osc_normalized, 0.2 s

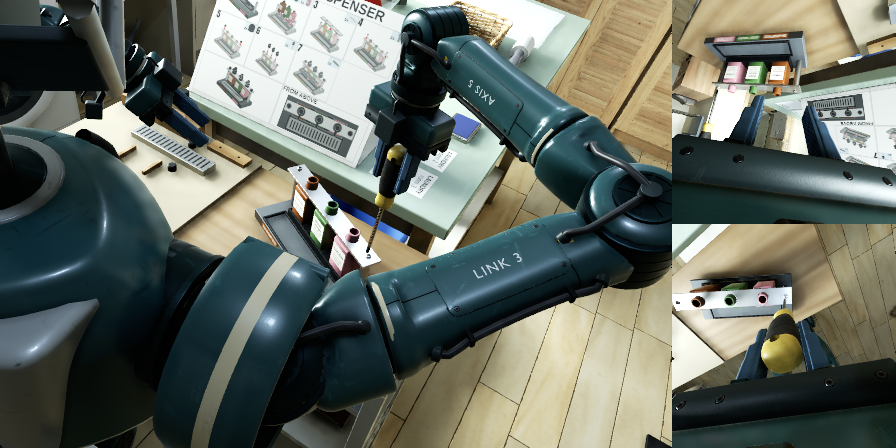R 435 -224 1080, 0 0 -100, -46 -89 0, 33. L 453 96 1020, 35 -62 -70, 87 50 0, 45. Base. Camera -165 -300 1536, 71 16 -69, 37 -92 16

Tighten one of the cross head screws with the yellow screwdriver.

[-0.002, -0.003, 0.001, -0.001, 0.001, 0.686, 0.99, 0.000, 0.000, 0.000, 0.000, 0.000, 0.000, 0.17, 0.000, 0.000, 0.000]
